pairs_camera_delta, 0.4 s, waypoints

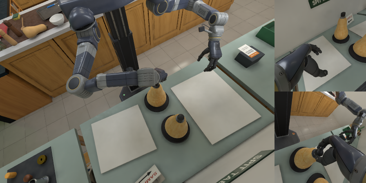R 104 -50 725, 14 48 87, 48 -80 37, 25, tips 15 27 124, 24 67 126, 7 67 125, -10 40 62, -21 39 56. L 393 -162 773, -21 56 80, -29 -82 50, 70, tips 15 -5 124, 24 -89 125, 6 -89 125, -10 -40 66, -21 -39 60. Base. Camera 866, -14 -48 -87

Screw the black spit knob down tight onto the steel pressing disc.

R: position x=+0 y=+0 z=-1 rotation rx=+6.2 ry=+20.6 rz=+37.1 grip=-15 thumb thumb_x=+2 thumb_y=+16 thumb_z=-4 index index_x=-1 index_y=-8 index_z=-2 middle middle_x=+0 middle_y=-9 middle_z=-3 ring ring_x=+0 ring_y=+1 ring_z=-4 little little_x=+0 little_y=+1 little_z=-3 | L: position x=+0 y=+0 z=+0 grip=-1 thumb thumb_x=+0 thumb_y=+0 thumb_z=+0 index index_x=+0 index_y=+1 index_z=+0 ring ring_x=+0 ring_y=+0 ring_z=+0 little little_x=+0 little_y=-1 little_z=+0 | base forward=+0 left=+0 turn_left=+0.0
